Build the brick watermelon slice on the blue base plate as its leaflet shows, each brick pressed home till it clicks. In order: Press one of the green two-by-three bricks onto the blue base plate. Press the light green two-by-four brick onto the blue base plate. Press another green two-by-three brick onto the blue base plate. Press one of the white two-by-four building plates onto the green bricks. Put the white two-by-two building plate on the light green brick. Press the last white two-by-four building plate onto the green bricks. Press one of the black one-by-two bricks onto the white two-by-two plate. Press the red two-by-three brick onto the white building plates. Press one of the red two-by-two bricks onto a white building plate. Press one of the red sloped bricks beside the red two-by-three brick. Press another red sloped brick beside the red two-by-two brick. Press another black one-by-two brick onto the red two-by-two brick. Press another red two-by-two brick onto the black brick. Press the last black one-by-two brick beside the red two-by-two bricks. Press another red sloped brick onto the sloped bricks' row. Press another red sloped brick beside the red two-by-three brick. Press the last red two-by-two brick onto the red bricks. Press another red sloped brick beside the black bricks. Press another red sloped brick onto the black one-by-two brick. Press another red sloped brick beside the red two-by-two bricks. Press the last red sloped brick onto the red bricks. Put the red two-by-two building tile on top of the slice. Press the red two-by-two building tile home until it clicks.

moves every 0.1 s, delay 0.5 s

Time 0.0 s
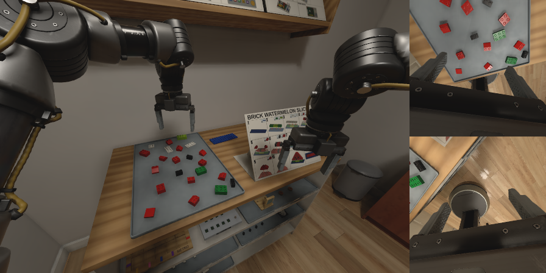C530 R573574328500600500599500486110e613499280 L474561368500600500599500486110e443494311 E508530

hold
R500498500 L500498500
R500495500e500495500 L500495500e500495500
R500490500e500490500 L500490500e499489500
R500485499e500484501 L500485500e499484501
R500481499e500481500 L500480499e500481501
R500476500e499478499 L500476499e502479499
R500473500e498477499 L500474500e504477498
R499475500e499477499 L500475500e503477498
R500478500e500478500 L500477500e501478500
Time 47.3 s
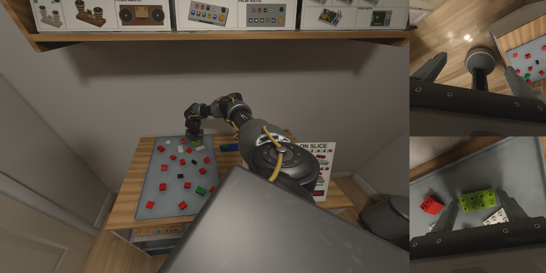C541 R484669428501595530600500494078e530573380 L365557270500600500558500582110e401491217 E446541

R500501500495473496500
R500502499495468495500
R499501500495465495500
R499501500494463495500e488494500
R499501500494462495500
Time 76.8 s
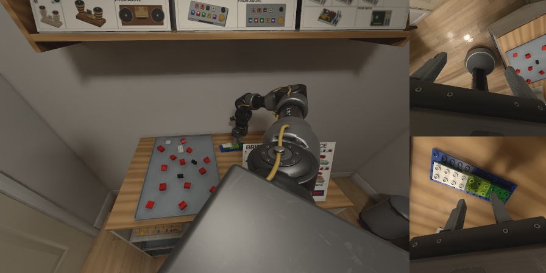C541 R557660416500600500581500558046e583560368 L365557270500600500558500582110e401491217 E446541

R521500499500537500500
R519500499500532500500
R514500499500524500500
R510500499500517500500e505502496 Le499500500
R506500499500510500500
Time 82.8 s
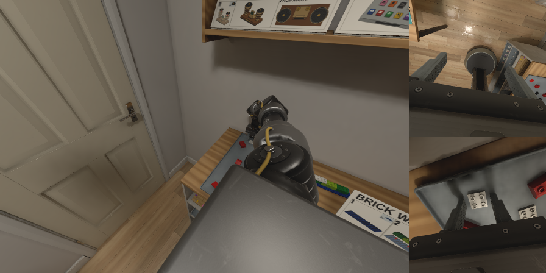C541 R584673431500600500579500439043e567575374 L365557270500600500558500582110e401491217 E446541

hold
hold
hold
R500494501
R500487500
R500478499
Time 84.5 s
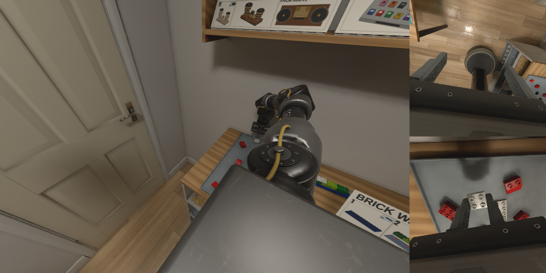C541 R592662419500600500596500473031e591559363 L365557270500600500558500582110e401491217 E446541

R541499466500460500500e516484479
R541499469500461500500e512487483
R538499473500464500500e508490488
R534499478500468500500e505493492
R527499485500476500500
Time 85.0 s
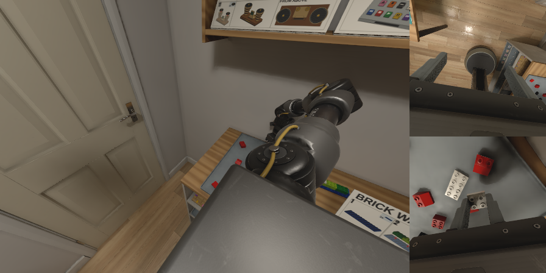C541 R609661397500600500589500546031e606548349 L365557270500600500558500582110e401491217 E446541

R520499489500483499500
R511500494500490499500
R505500497
R501500499500499500500
hold
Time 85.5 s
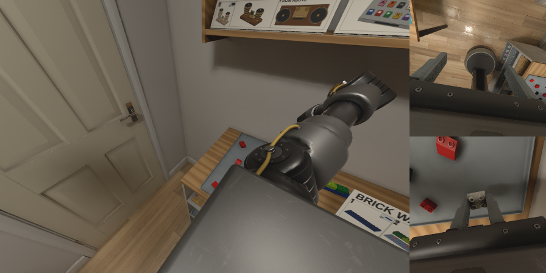C541 R629661383499600500543500590031e610543343 L365557270500600500558500582110e401491217 E446541

hold
hold
hold
B500500495
B500500481
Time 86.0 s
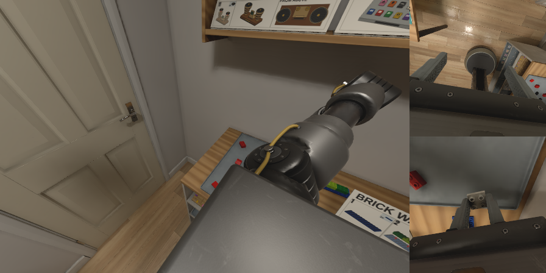C541 R634660381500600500531500595031e610543342 L365557270500600500558500582110e401491217 E446541

R502500499 B500500463
L502499502 B500500449
R503501500 L503499502 B500500443
B500500445
B500500454
B500500473
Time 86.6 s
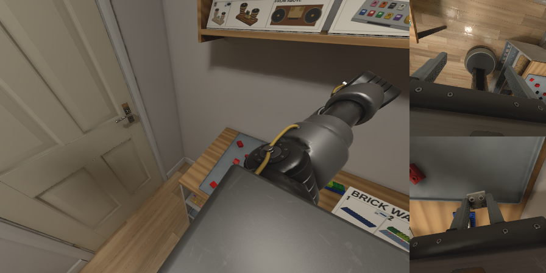C541 R634660381500600500531500595031e611543343 L365557270500600500558500582110e402491217 E446541

R497498499
R496498500 L497501497
hold
R500500500
hold
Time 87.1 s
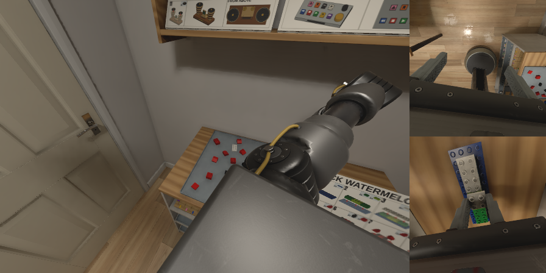C541 R634661380500600500531500595031e610543342 L365557270500600500558500582110e401491217 E446541

hold
hold
hold
R500505499
R500512499
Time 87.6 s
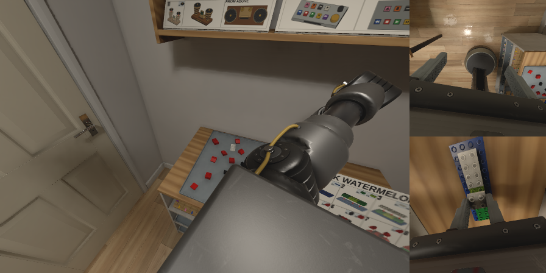C541 R634660381500600500531500595031e610543342 L365557270500600500558500582110e401491217 E446541

R501513500
R501510500
R499507499
R498504500
R500503499
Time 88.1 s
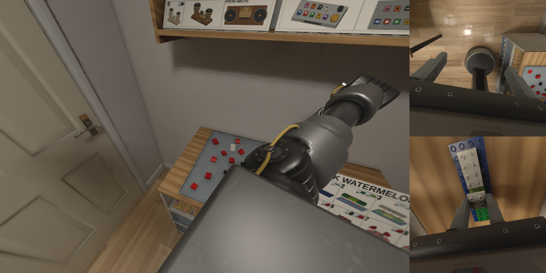C541 R634663380500600500531500595031e610545343 L365557270500600500558500582110e401491217 E446541

R500504500
R500507500
R500509500
R500509500
hold
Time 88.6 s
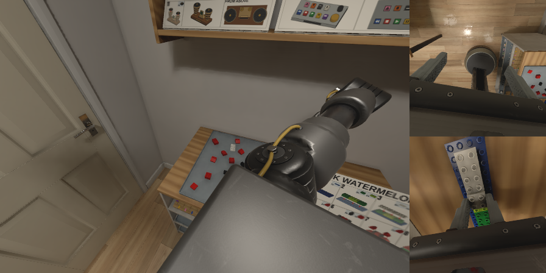C541 R634667380500600500531500595031e610548344 L365557270500600500558500582110e401491217 E446541

hold
hold
R499503499
R499499498500500500515
hold
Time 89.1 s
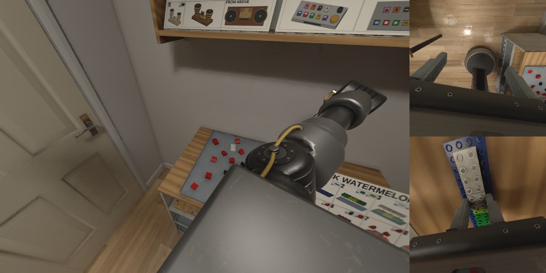C541 R634668381501600500531500595031e610550345 L365557270500600500558500582110e402491217 E446541

hold
R500499500
R500497501
R500493501
R500488500
R498484501500502500500
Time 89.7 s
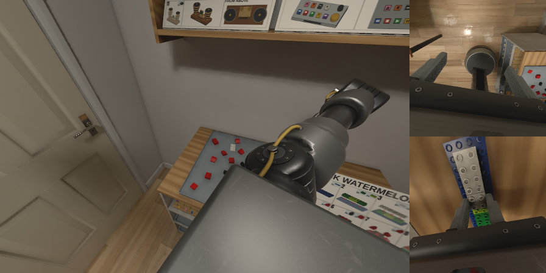C541 R633668380500600500531500595044e609549344 L365557270500600500558500582110e401491216 E446541

R492482503500504500500
R479488508500511500500
R464496515500518501500
R449500522500525501500
R440501527500530500500
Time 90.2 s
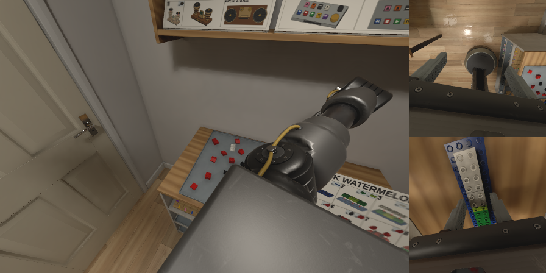C541 R633664380501600500531500595046e610545343 L365557270500600500558500582110e401491216 E446541

R435500528500533500500
R435500528500534500500
R435501528500534500500
R435504528499534500500
R434505528499534500500
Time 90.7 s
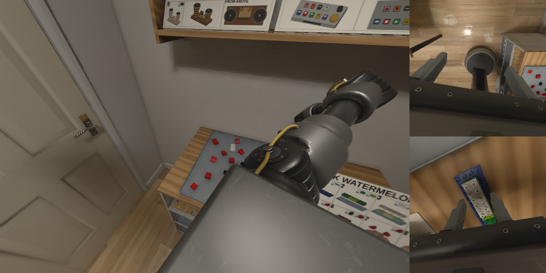C541 R616660388500600500559500581046e607544346 L365557270500600500558500582110e401491217 E446541

R435506528500533500500
R440505526500531500500
R447505523500528500500
R457505518501522500500
R469506512501516500500
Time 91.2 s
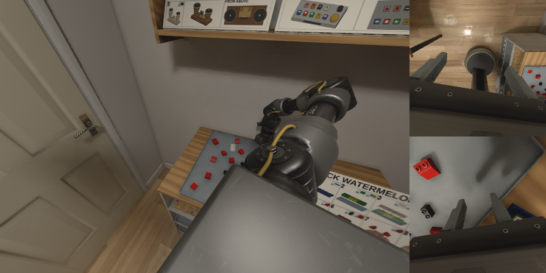C541 R581661403500600500595500530046e595554359 L365557270500600500558500582110e401491217 E446541

R483505507500509500500
R492503504500504500500
hold
hold
R500500499
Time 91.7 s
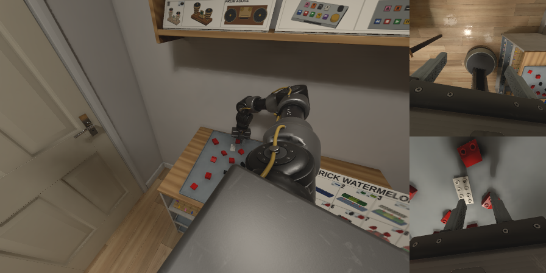C541 R553664415500600500598500481046e579563370 L365557270500600500558500582110e401491217 E446541

hold
R500501500
R500508500500497500500
R499515499500495500500
R499516499
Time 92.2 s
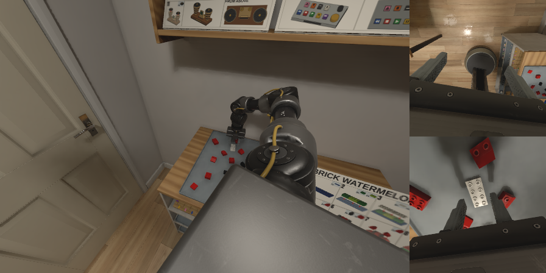C541 R549665416500600500597500475046e576564371 L365557270500600500558500582110e401491217 E446541

R500512500
R500508500
R500504500500500501460
R500501500500499500460
R500500501500500500460
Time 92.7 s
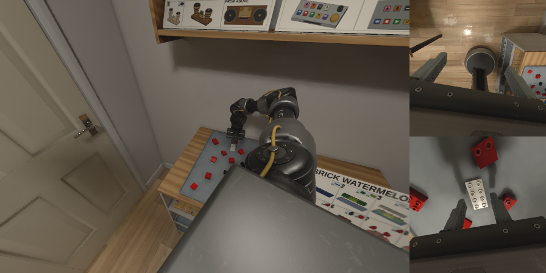C541 R549670416500600500598500479046e574566372 L365557270500600500558500582110e401491217 E446541

R500500501
R500500500500500500468
hold
hold
hold
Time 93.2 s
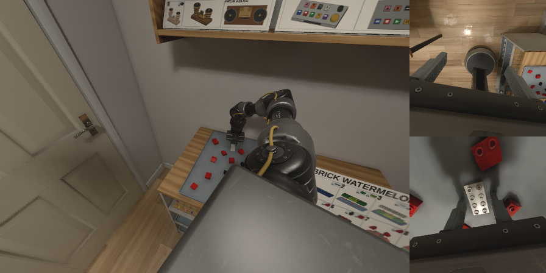C541 R549673416500600500598500480039e573567373 L365557270500600500558500582110e401491217 E446541

hold
R500494500
R500486500
R501477499
R503473498500499500500
R511478495500495500500
R521488491500490500500
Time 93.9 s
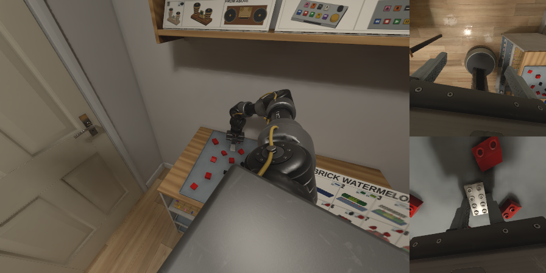C541 R549673416500600500598500480031e573567372 L365557270500600500558500582110e401491217 E446541

R537495484500484500500
R550498479500479500500
R558498475500475501500e537484474
R562497473500473501500e537484471
R563497473500472500500e533482471
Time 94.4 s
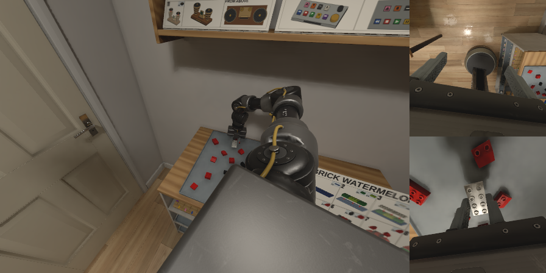C541 R552662415500600500599500485031e581561369 L365557270500600500558500582110e401491217 E446541

R564498473500472500500e527481473
R563499473500472500500e522482475
R562499474500473500500e518484478
R564499473500473499500e515485480
R563499473500473500500e512489483
